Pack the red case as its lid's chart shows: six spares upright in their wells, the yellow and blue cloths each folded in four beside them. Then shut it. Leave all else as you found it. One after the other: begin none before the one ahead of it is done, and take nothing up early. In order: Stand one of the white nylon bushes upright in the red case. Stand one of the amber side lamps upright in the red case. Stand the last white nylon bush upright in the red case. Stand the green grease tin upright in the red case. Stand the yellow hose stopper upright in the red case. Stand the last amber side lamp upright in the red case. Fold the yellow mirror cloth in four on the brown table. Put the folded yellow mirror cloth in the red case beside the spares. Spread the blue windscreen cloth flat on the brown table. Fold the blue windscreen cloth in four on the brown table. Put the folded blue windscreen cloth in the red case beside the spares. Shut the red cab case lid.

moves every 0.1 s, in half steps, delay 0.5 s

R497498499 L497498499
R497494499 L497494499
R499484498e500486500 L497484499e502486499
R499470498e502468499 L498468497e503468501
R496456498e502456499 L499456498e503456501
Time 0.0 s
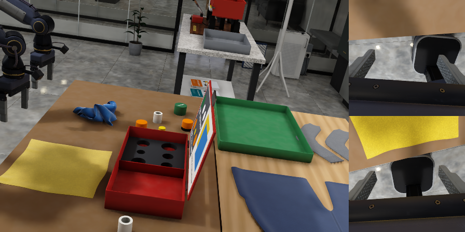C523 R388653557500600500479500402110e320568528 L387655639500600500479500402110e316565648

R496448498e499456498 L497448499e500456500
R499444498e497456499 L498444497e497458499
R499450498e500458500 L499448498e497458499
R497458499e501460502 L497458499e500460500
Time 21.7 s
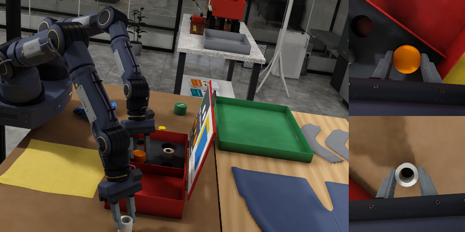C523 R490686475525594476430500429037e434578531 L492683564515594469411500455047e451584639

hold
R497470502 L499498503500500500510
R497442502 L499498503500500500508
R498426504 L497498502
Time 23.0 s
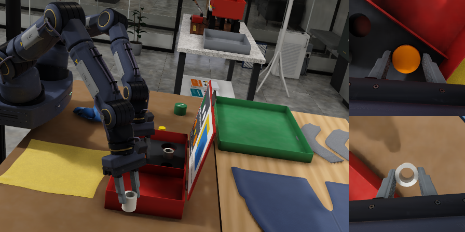C523 R491668481524594476430500429037e430565538 L492685563515594470411500455055e451586638

R527498607500506500500 L530484605500492500500
R526496605500504500500 L528490606500492500500
R525498603500504500500 L528490606500492500500
R527500604500504500500 L531490609500492500500
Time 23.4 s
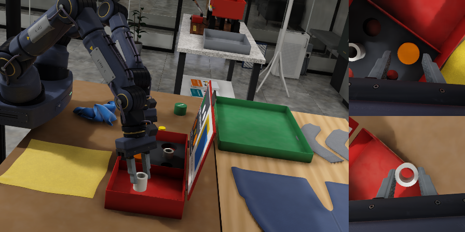C523 R497665502523594475427500432037e435559553 L493672566516594470411500454055e450577643

R526502605500504500500 L529492610500492500500
R527500607500506500500 L529494607500494500500
R527500607500506500500 L529496607500494500500
R527502604500504500500 L531498609501492502500
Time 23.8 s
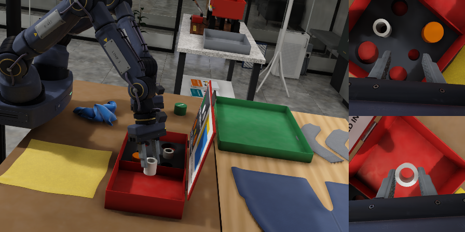C523 R503665524523594474424500435037e439556568 L498668586517594470414500450055e452568657

R520502585500504500500 L529500607501492502500
R514500562 L529502607502492499500
R507498533 L527504607502492499500
L528506606500492500500
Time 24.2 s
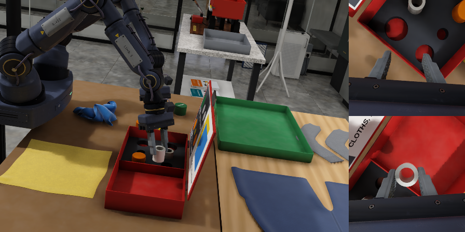C523 R509666546521594473422500438037e442558585 L505667609519594471416500445055e453563673

L530508605500492500500
L530510605500494500500
L529512607500494500500
L529514607500492500500
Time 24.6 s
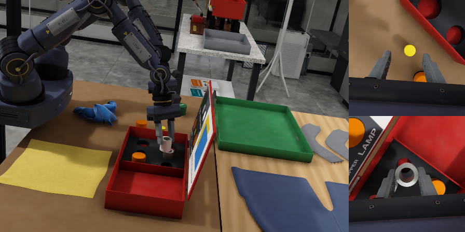C523 R514666565520594472420500440037e444561598 L512667632520594473420500440055e454562688

L528514606500492500500
L528514601500492500500e498534556
L529516603502492499500
L528516601502492499500
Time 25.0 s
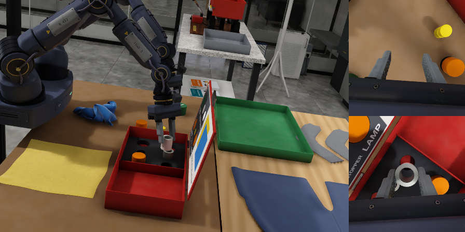C523 R514666566520594473420500440037e444561598 L519669655522594474423500436055e453565702

L523512583500494500500
L517508563500496500500
L507504533
L501498509
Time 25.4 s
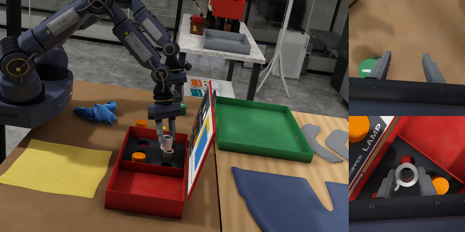C523 R514666566521594473420500440037e444561598 L525672677523594475427500432055e452570715

hold
hold
L497498499
hold
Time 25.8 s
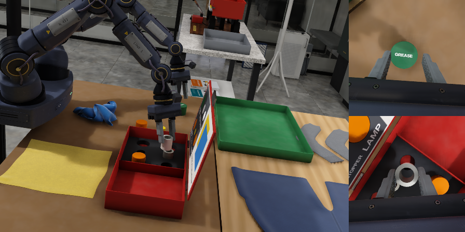C523 R514666566520594473420500440037e444561598 L531675696524594476430500429055e452577723

hold
R498500497 L498498497
hold
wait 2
R507514488 L498506494500500500529
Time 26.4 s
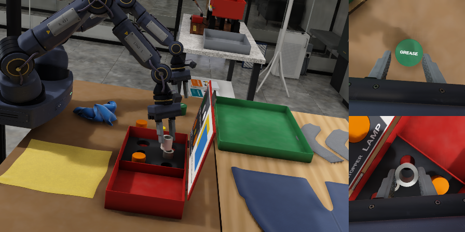C523 R514666566520594473420500440037e444561598 L531675697524594476430500429055e452577724

R515530479 L499516491
R511542481 L501522490
R503546491 L500520493
R497544499 L499520496
R497538502 L499524496
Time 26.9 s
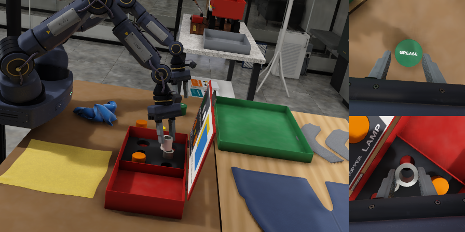C523 R514666566520594473420500440037e444561598 L531675697524594476430500429055e452577724

R497522499 L498528497
L499528498
R499498498 L497518499
hold
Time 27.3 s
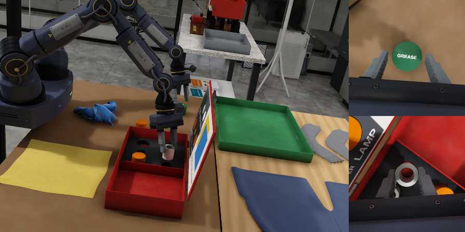C523 R517675562520594473420500440037e449567596 L532680696524594476430500429073e454580723

hold
hold
L499498498499498498460
R497502499 L499498498499498498460
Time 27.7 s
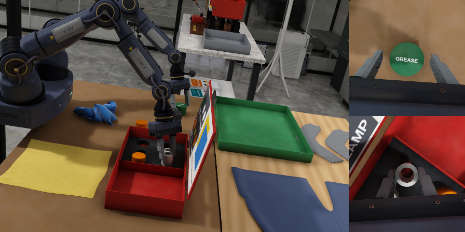C523 R517680563520594473420500440037e451570597 L532686695524594476430500429084e456583723

R497504499 L497498499500500500460
R497506499
R499508498 L499498498
R499510498
R497510499 L499498498502500499460
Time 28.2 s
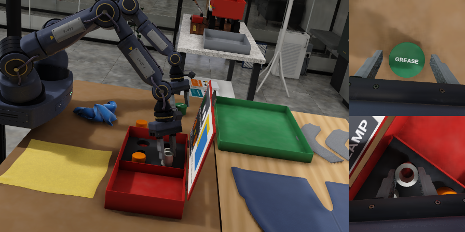C523 R517680563520594473420500440037e451570596 L532687695525594476430500428084e456584723

R497510499 L497498499502500499460
R497510499 L497498499500500500490
R499510498 L497498499500500500490
R499508498 L499498498500500500490
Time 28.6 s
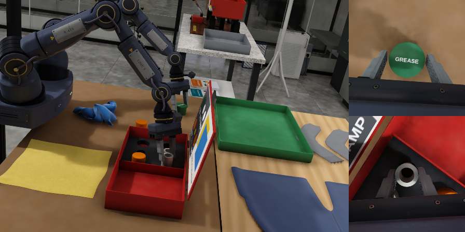C523 R517682563520594473420500440037e451571597 L532687695525594476430500428061e456584723

hold
R497502499
L497498499
hold
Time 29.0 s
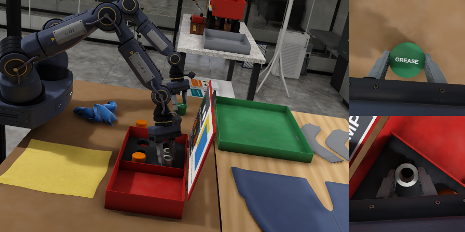C523 R517684563520594473420500440037e452573597 L532687695525594476430500428057e456584723

hold
hold
R497498499500502500510 L497470499
R497498499500502500508 L497442499
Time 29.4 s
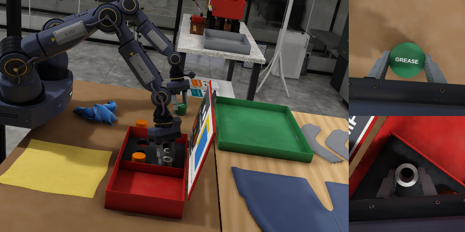C523 R517686563521594473420500440037e453574597 L532687695525594476430500428057e456584723

L498424497
R499498498 L496424491
L495432470500504500500
R499494498 L492448448500510500500
R499472498 L488468419500516500500
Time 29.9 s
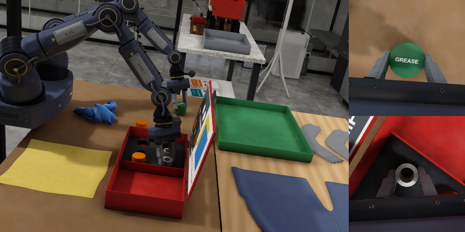C523 R517686563520594472420500441037e453574597 L532683695525594476430500428057e455583723

R496444498 L483484401500518500500
R488430500500498500500 L481494391500520500500
R481434500501494502500 L482494392500520500500
R473450503503484505500 L482494392500520500500
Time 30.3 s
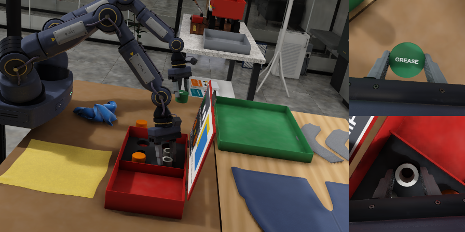C523 R517685563520594472420500441045e453574597 L531669691524594476429500430057e451573721

R467466507507474510500 L481494391499518498500
R458478508508468512500 L482498392499518498500
R452482507508466512500 L483498394500520500500
R448484508506466513500 L482498392500520500500
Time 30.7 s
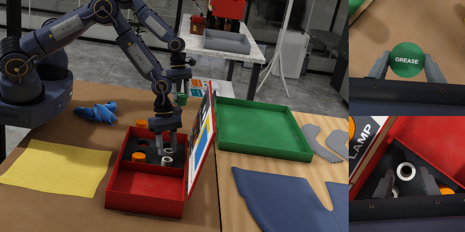C523 R515674563521594473420500440045e449567597 L528666670520594473420500440057e453570713

R446484509507466514500 L481498391500520500500
R447484511507466514500 L482500392500520500500
R448482508506466513500 L483502394499520498500
R446482509506466513500 L480502393499520498500
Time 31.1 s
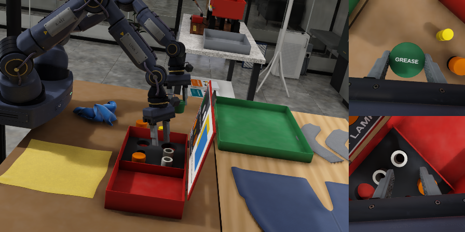C523 R508667564519596481434498425045e442558590 L525665647517594470412500452057e457570703

R447484511509468513500 L482500399500518500500
R446484509509466513500 L485500414500514500500e513534446
R449484510506468513500 L490500437499510498500e510528460
R456484510505474511500 L493500467499506498500
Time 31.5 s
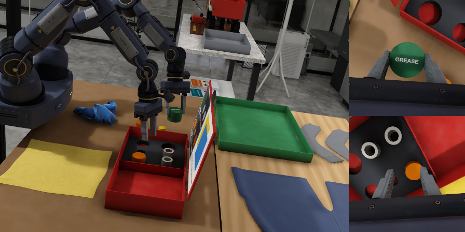C523 R497664566513599490455496411045e436551581 L521666624512594468406500466057e461573690

R467488507504480509500
R481494503503488505500
R492498503501496502500
hold
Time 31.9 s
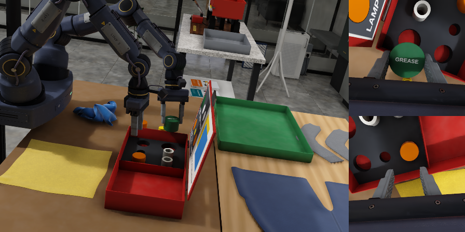C523 R486661568505600497479499402045e429546574 L518666604508594467403500477057e463579676

R498498501
hold
hold
hold
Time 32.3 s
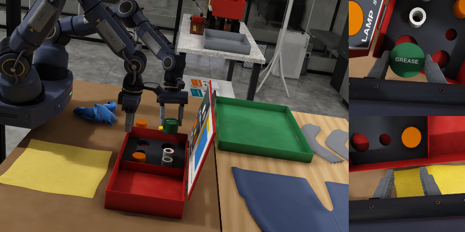C523 R480659569500600500492500400045e425544570 L518667601508594467402501479057e463581673

R498498504 L499498503
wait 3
L500510486
L504524473
L504538476499502503500
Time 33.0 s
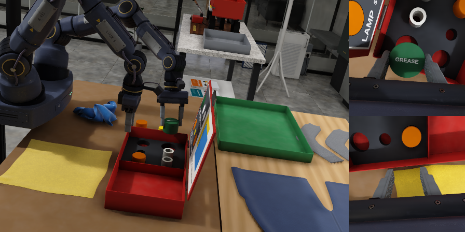C523 R480659569500600500492500400045e425544570 L518667601508594467402501479057e463581673

L502544492
L498546501
L498538504
L497522502
